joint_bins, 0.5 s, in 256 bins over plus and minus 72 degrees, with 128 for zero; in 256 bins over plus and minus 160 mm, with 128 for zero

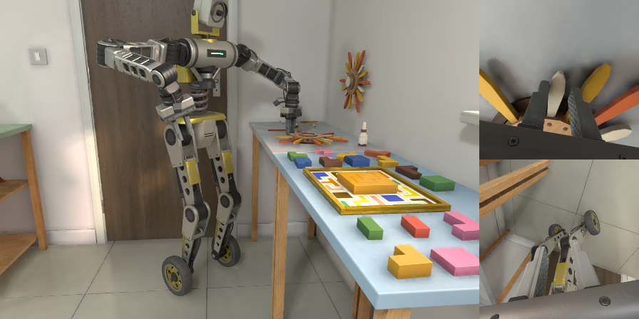R joints 70 80 -83 88 -69 79 20, 382 -411 941, -8 39 -92, -30 -89 -35, 28. L joints 32 62 -54 118 -119 87 44, 339 273 857, -2 0 -100, 8 100 0, 25. Torso joints 466. Base. Camera 1255 -1100 1145, -65 71 -26, 74 67 0

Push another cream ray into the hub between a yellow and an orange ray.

128 128 128 128 128 128 128 65 128 141 133 132 137 126 117 76 128 128 128 128
